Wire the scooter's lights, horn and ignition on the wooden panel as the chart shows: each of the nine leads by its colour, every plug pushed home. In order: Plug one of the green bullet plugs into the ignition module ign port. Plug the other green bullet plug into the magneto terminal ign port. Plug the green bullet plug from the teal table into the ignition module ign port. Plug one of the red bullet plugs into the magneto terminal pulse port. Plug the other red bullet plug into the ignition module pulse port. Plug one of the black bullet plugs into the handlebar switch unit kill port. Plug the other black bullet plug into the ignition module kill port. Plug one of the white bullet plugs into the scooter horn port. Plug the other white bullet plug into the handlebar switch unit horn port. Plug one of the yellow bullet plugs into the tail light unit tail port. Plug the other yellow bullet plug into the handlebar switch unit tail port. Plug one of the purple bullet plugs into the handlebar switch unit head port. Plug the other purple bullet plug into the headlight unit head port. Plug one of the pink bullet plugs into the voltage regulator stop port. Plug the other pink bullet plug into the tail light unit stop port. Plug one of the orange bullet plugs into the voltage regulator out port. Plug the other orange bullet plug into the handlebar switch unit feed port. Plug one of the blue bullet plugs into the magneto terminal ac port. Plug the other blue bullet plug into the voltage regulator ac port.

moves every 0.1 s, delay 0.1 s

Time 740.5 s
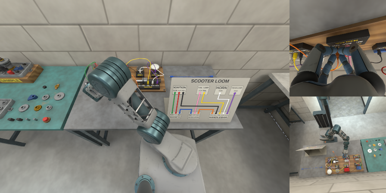C557 R448659382517569570449445567015t500485656i513500656m500518657r480500657e468563304 E502556

hold
hold
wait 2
Rt500505497i492500496m500487494r513500494
Rt500513493i481500489m500476487r524500487
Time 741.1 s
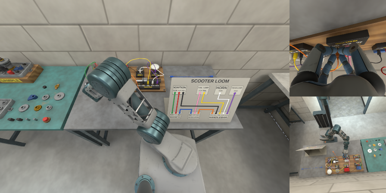C557 R448659382517569570449445567013t500486656i512500655m500518657r481500657e468563304 E502556

R501501501t500518488i473500481m500467478r533500478
R501502501t500513492i480500486m500471481r530500481
R501504501t500506496i490500493m500479488r521500488
R500505500t500499500i499500499m500488494r512500494
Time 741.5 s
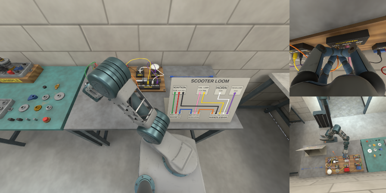C557 R448660382517569570449445567008t500489653i507500652m500516657r482500657e468563304 E502556

R500508500t500494503i508500503m500497499r503500499
R501511501
R501513501
R500511501t500506497i490500494m500482491r518500491
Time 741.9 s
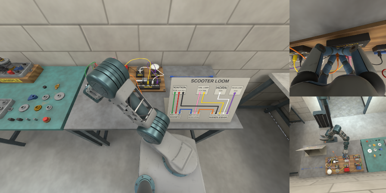C557 R448662382517569570449445566011t500488654i513500655m500518658r480500658e466565305 E502556

R500510501t500512492i477500484m500469480r531500480
Rt500515490i472500480m500464474r537500475
R500507501r535500476
Rt500513492m500467476
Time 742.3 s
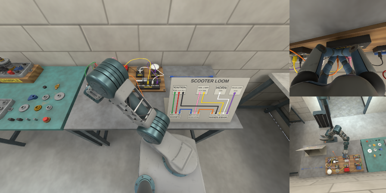C556 R448663383517569570449445566004t500492651i509500652m500514656r483500656e466565306 E502556

Rt500511494i478500485m500470479r532500479
R500505501t500507497i484500491m500477486r525500485
R500504501t500504499i489500494m500481489r521500489
Rt500501500i492500496m500485492r517500491
